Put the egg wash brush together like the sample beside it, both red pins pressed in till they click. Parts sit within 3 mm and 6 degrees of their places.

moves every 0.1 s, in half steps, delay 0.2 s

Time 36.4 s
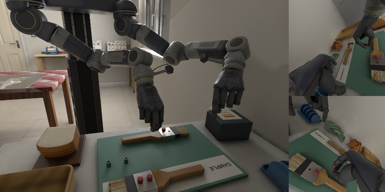C521 R508567368500600500530500405004t514536624i525554626m507556625r490543556l478542551e441525445 L552553361489598482552521583051t515499624i515408626m506457574r490460566l479461560e532517453

R544516535
R521522519t504513496i497491497m499495498
R503522506t504510497i497492497m499496499
R496514502
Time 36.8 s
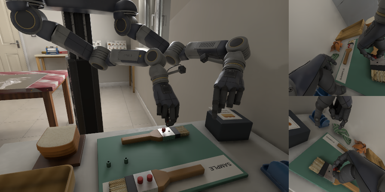C521 R519571377500600500530500405004t514536624i525554626m506556625r490543556l478542551e443523443 L552553361489598482552521583051t515499624i515408626m506457574r490460566l479461560e532517453

hold
Rt503510497m500497499
Rt503509497i498492497m500498499
hold
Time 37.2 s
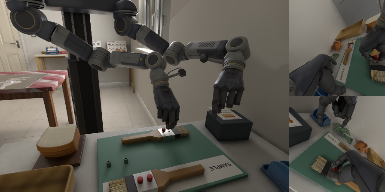C521 R519573377500600500530500405005t515535624i524554626m506556625r490543556l478542551e442523443 L552553361489598482552521583051t515499624i515408626m506457574r490460566l479461560e532517453

R498502499
R499506497
R499506497t503512496i497491496m500497498
R498506499t503513496i497490496m500496498
R497508501t503514495
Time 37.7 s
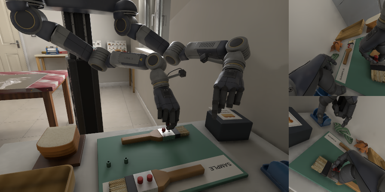C521 R519574377500600501530500405005t515535624i524554626m506556625r490543556l478542551e442524442 L552553361489598482552521583051t515499624i515408626m506457574r490460566l479461560e532517453

R497506501t503516495i497489496m500496498
Ri497489495
Rt503517494i497488495m500495498
R496502500
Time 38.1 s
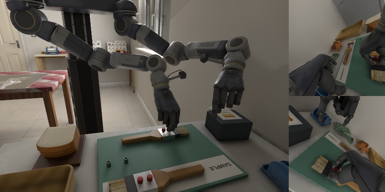C521 R519575377500600500530500405004t515536624i524555626m506556625r490543556l478542551e442524442 L552553362489598482552521583051t515499624i515408626m506457574r490460566l479461560e532517453

hold
R496502502
R496506502
R496510502
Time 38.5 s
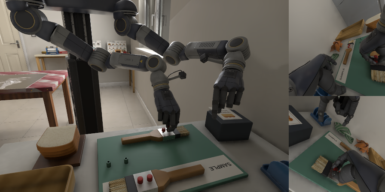C521 R519575377500600500530500405004t515536624i524554626m506556625r490543556l478542551e442524442 L552553362489598482552521583051t515499624i515408626m506457574r490460566l479461560e532517453

R494512503
R494512503
R498508503
R501504503
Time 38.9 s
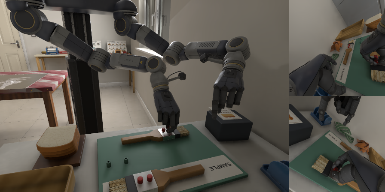C521 R519576377500600500530500405004t515536624i524555626m506556625r490543556l478542551e442525442 L552553361489598482552521583051t515499624i515408626m506457574r490460566l479461560e532517453

hold
hold
hold
R498502503t502509498i499493498m500497499
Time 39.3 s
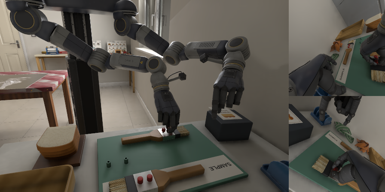C521 R519576377500600500530500405004t515536624i524554626m506556625r490543556l478542551e442524441 L552553361489598482552521583051t515499624i515408626m506457574r490460566l479461560e532517453

Rt500499500i500499500m500499500
R498502503500500500500t500498500i500501500m500502500
Rt500498500i499503500m500503500
Rt500497500i500504500m500505500
Rt500493500i500512500m500508500r500499502l500499501
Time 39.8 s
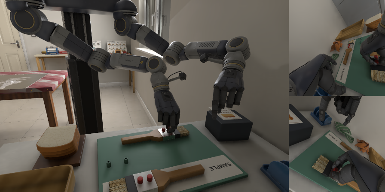C521 R519576377500600500530500405007t515533624i524555626m506557625r490543556l478542551e442524441 L552553361489598482552521583051t515499624i515408626m506457574r490460566l479461560e532517453

Ri500513499m500508500r501497503l500500503
R497500501t501493500i500513499m500505500r500499505l500499504
R497498501t501495500i500508499r500499504l501497504
R497494501t501495500i500500501l501498505
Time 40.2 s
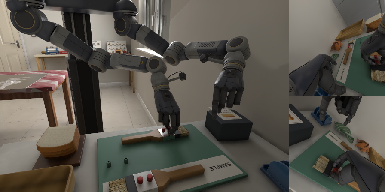C521 R519577377500600500530500405022t515528624i524566625m506565625r490541558l478541553e442525441 L552553362489598482552521583051t515499624i515408626m506457574r490460566l479461560e532517453

R496482502498500499500i500496501m500500501r500500502
R496470502494500499500t500502501r500500502
R496470502486498496500t500504501r500500502l500500502
R496480502481498493500t500504500r500500502
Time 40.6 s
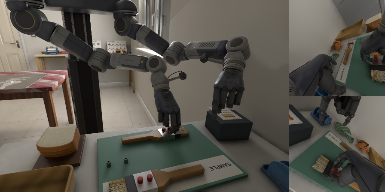C521 R519574377500600499530499405028t515524624i524568626m506566625r490541562l479539558e442524443 L552553361489598482552521583051t515499624i515408626m506457574r490460566l479461560e532517453

R495488501482500494500r500500502
R495490501489500496500r500500502e491508511
R497494501494498499500
hold
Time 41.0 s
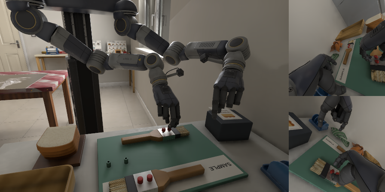C521 R519570377504599487530486406023t516528624i524566625m506566626r490541565l478539560e438528446 L552553362489598482552521583051t515499624i515408626m506457574r490460566l479461560e532517453

R497498501498500499500
hold
hold
Rt499503500i500496500m500495500
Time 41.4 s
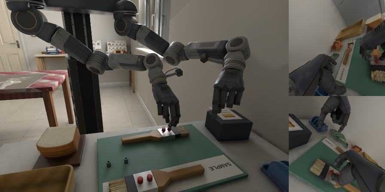C521 R519570377505599485531484406023t516528624i524566625m506566626r490541566l478539560e438528446 L552553361489598482552521583051t515499624i515408626m506457574r490460566l479461560e532517453

R497500501t499504500i500495500m500494500
Ri500495500m500494500
Rt500504500i500494500m500494499
R496500500t500504500i500495500m500494500
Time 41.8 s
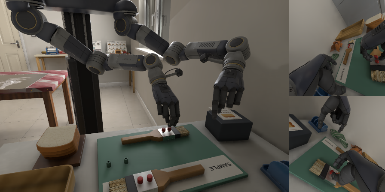C521 R519570377505599485531484406015t515531624i524562626m506561626r490541566l478539560e438528446 L552553361489598482552521583051t515499624i515408626m506457574r490460566l479461560e532517453

Rt500504500i500494500m500495500
Rt500504500i500494500m500495500
Rt500504500i500494500m500495500
Rt500504500
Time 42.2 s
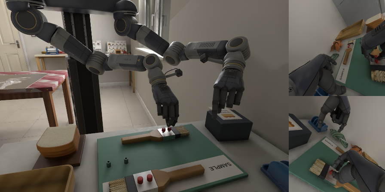C521 R519570377505599485531484406004t515535624i524555626m506554626r490541566l478539560e437528446 L552553361489598482552521583051t515499624i515408626m506457574r490460566l479461560e532517453

Rt500504500
Rt500504500
Rt500504500
R497500501t500501499i500498499m500499499l501500499
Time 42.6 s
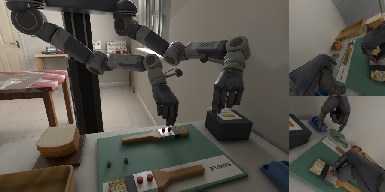C521 R519570377505599485531484406000t515540624i524551626m506551626r490541566l478539560e437528446 L552553361489598482552521583051t515499624i515408626m506457574r490460566l479461560e532517453

Rt500501499r500500499
R497502501
Rt500501500l500500499
R497500501
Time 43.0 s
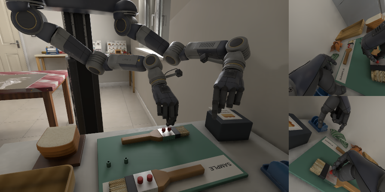C521 R519571377505599485531484406000t515540624i524550625m506550625r490541565l479539559e437528446 L552553361489598482552521583051t515499624i515408626m506457574r490460566l479461560e532517453

R497500501
R495502501500502500500
hold
R497502501
R497508501
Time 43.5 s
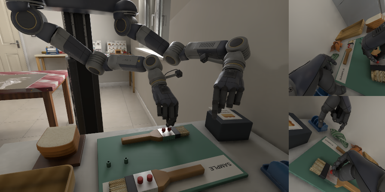C521 R519571377505599485530484406000t515540624i524550625m506550625r490541565l479539558e437529446 L552553361489598482552521583051t515499624i515408626m506457574r490460566l479461560e532517453

R495514501
R492526502
R487536502
R485544503
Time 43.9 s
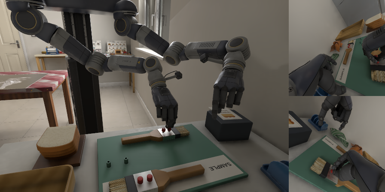C521 R519573377505599485530484406000t515541624i524550625m506551625r490541565l479539558e436530446 L552552362489598482552521583051t515499624i515408626m506457574r490460566l479461560e532517453

R486546501
R486546501
hold
R489534498
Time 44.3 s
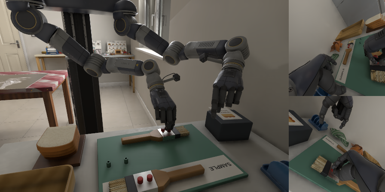C521 R518575378507598483530482406000t515543623i525552626m506552625r490541565l479539558e435532445 L552552362489598482552521583051t515499624i515408626m506457574r490460566l479461560e532517453

R494520499
R499498497
R500474496e514480504
R482470492
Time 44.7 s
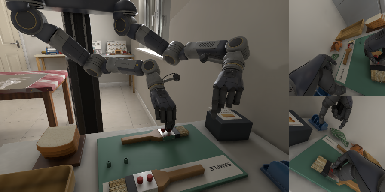C521 R518575377506599484530483406000t515542624i525552626m506551625r490541565l479539558e436531445 L552553362489598482552521583051t515499624i515408626m506457574r490460566l479461560e532517453

R461480491i499499500
R466502494
R482520499
R490532501
